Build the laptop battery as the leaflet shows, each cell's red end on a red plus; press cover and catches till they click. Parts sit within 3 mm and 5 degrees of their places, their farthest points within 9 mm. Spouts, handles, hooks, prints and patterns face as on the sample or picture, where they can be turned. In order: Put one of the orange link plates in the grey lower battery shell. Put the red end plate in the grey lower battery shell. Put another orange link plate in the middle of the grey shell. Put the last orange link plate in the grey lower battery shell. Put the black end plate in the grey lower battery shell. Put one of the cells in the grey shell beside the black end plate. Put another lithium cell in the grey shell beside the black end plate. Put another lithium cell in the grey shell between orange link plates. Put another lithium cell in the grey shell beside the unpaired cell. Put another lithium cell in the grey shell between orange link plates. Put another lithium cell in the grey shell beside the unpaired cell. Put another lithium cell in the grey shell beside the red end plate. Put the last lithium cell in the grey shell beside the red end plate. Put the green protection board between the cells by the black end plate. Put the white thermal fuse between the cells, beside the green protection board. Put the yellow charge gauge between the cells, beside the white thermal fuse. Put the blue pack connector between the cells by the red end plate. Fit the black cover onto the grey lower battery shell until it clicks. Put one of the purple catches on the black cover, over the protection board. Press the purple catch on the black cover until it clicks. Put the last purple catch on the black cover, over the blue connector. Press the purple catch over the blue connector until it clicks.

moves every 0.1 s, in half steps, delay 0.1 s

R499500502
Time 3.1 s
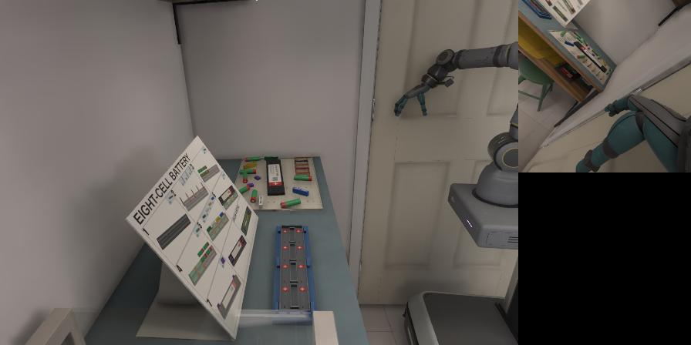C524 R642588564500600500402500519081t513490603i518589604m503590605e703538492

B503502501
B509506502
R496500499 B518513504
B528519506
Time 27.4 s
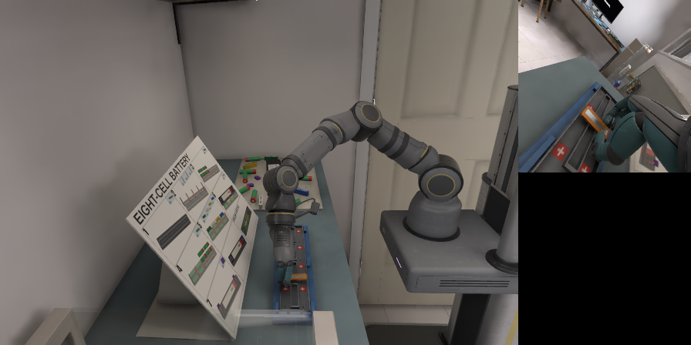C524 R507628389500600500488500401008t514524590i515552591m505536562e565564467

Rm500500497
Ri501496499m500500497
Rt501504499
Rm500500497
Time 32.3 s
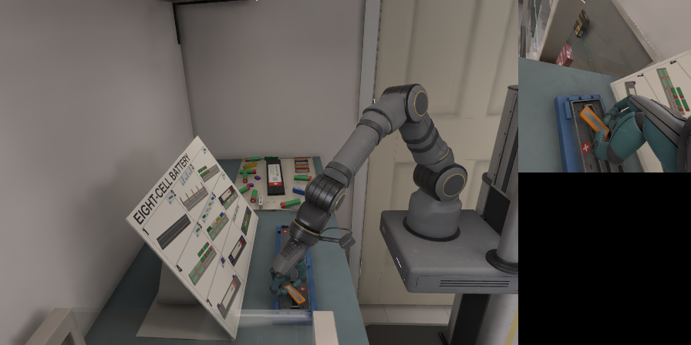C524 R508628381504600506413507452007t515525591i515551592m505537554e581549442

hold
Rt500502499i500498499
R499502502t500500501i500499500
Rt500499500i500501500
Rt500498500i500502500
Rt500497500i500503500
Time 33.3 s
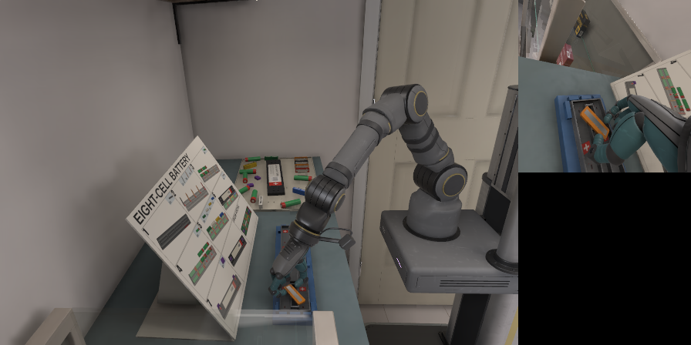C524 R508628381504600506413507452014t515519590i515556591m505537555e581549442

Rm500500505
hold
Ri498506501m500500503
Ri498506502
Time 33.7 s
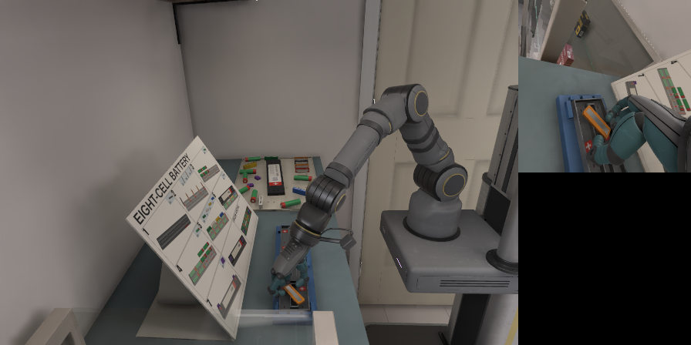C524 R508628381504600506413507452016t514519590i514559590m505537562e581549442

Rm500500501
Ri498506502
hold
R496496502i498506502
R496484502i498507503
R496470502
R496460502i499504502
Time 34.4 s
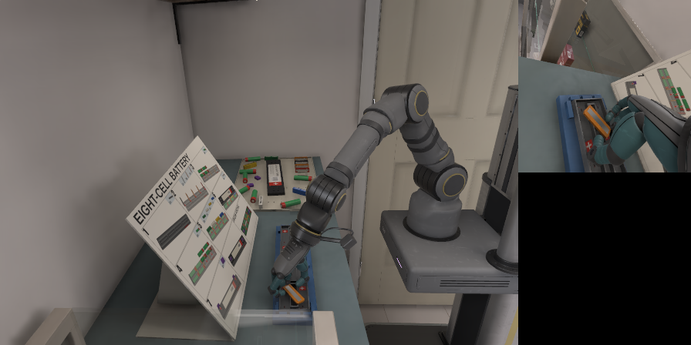C524 R508627381504600506413507452017t514519590i514561592m505537562e581548442

R499456502i500496499
R499468502i501494498
hold
hold
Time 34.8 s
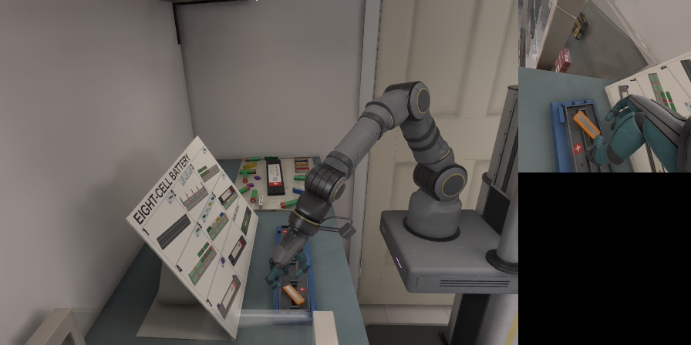C524 R508621381504600506413507452018t514519590i513562592m505537562e583547443

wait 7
Ri500501501
Rt501497505i499506507
Rt500486513i498517513
Rt499475513i499522512
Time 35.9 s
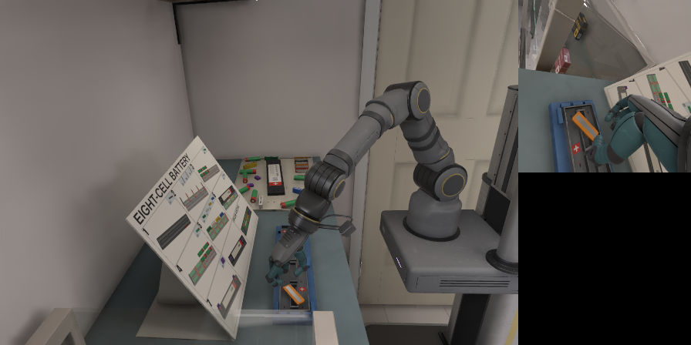C524 R508621381504600506413507452017t514519591i514561594m505537562e583547443

Rt499474508i500522505
Rt499483501
Rt500492499
Rt499497499
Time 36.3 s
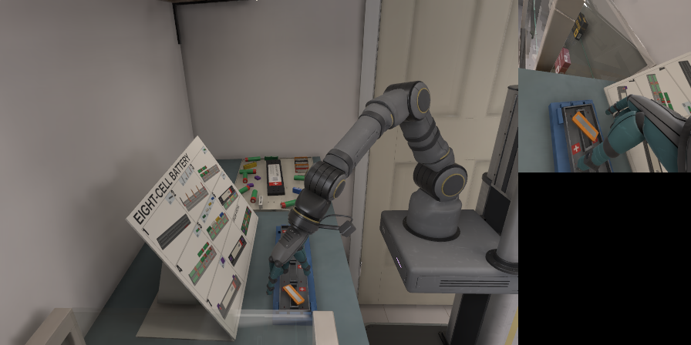C524 R508621381504600506413507452058t513492604i513588604m505537562e583547443

hold
R502496501502494501500t499508501i500496501
R502490501506484505500t500509501i500490501
R503486500511472508500i500492501
R503486500513464512500t500505500i500494500e496500515
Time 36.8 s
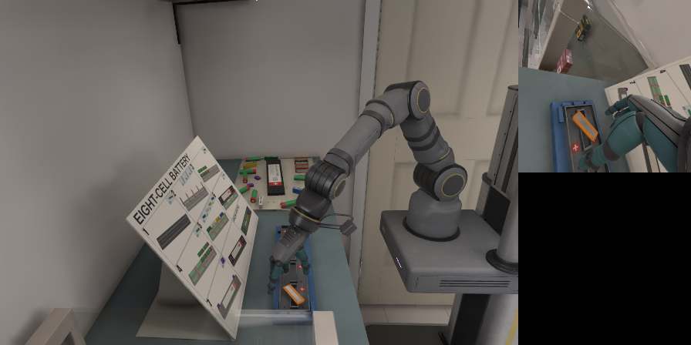C524 R508620381503600508415507448049t513497604i513582605m505537562e583547443

R503488500513458512500t500505500i500495500
R503488500514456515500i500495501
R503488500514456515500t500502500i500498500
R504488498512458517500t500501500
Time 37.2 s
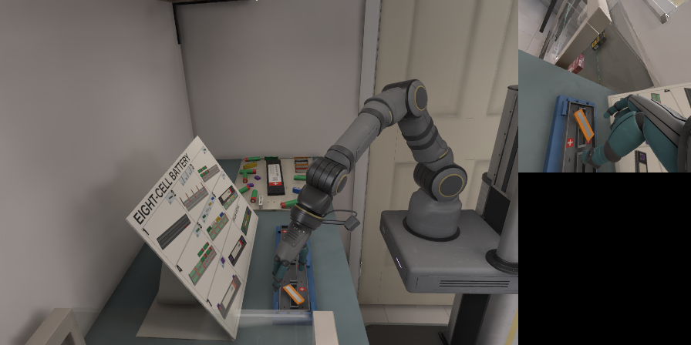C524 R508618381492598516429505430041t513502604i513576606m505537562e583547446

R504488501511458516500
R504490501510458517500
R504490501510456517500
R504490501508456519500
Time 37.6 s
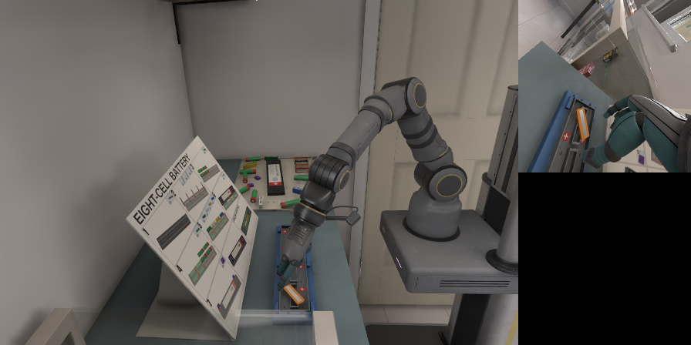C524 R508616381479596518448505415041t513503604i513576605m505537562e583547448

R504490501506456519500
R503490502506456519500
R503490502503458520500
R503490502503458520500
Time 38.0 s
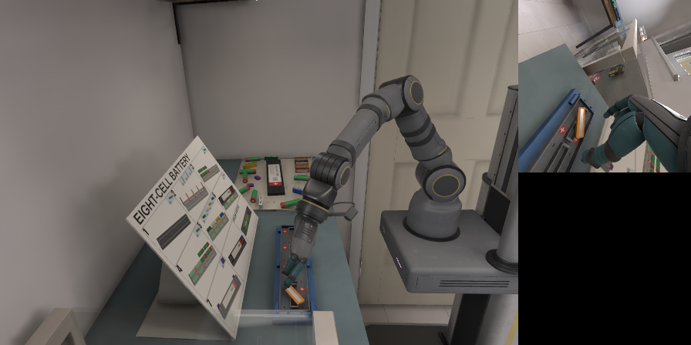C524 R509614380464592515470504405041t513503604i513576605m505537562e583546453

R504490501503458520500
R506492502500456520500
R506492502500456520500
R506492502497456520500
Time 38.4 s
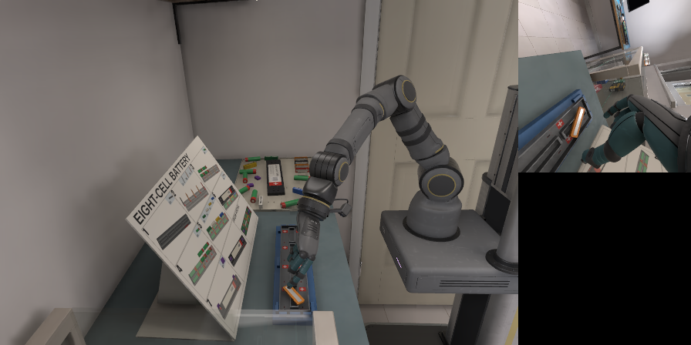C524 R509613380452588507491503400041t513503604i513576605m505537562e582547459

R504492501497456520500
R506494499494456521500
R506498499493456520500
R507502500493458520500
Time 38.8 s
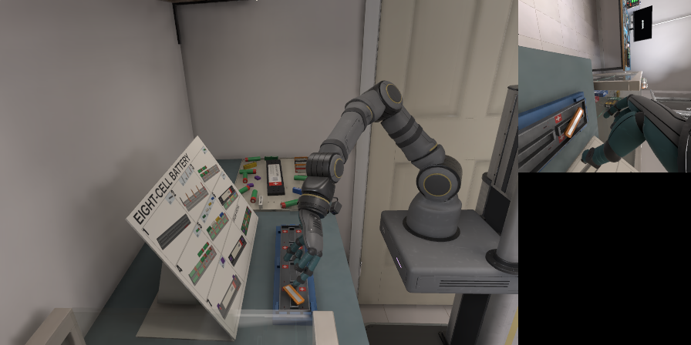C524 R510612379442581490519502402041t513503604i513576605m505537562e577552468

R504504501491458518500
R504510501491458518500
R502516501491464516500
R502524501
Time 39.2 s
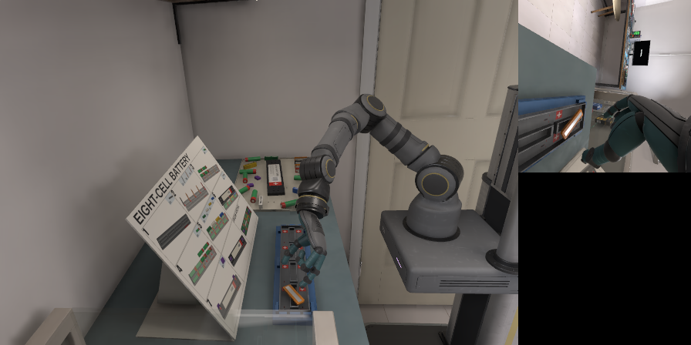C524 R511613378438573472542501409041t513503604i513576605m505537562e571562478

R503528500
R502526501
R502520501
R499512502
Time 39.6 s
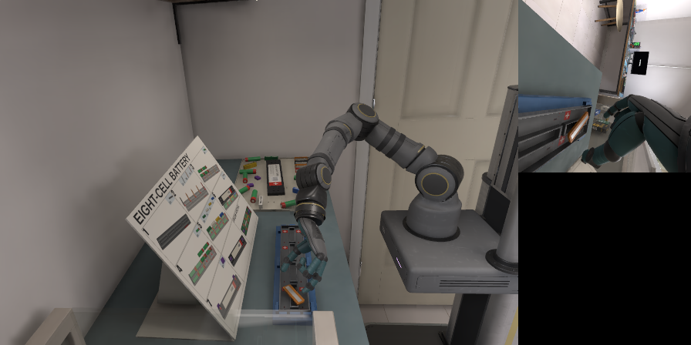C524 R511617378438571466548500412041t513503604i513576605m505537562e567569481

R500508500
hold
hold
hold
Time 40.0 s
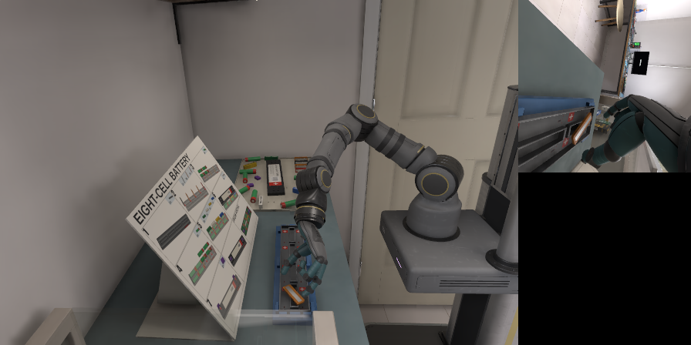C524 R511618378438571466548500412041t513503604i513576605m505537562e567569481

R499500502
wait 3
R500506503
R500514503
R499522502
R500526500
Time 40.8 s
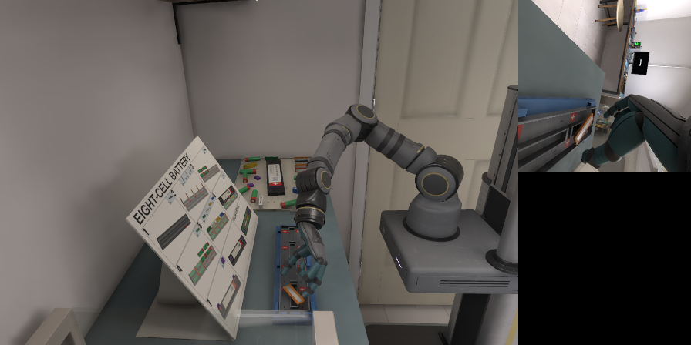C524 R511620378438571466548500412041t513503604i513576605m505537562e567570481

R500526500
R502524501
R500518503
R500514503
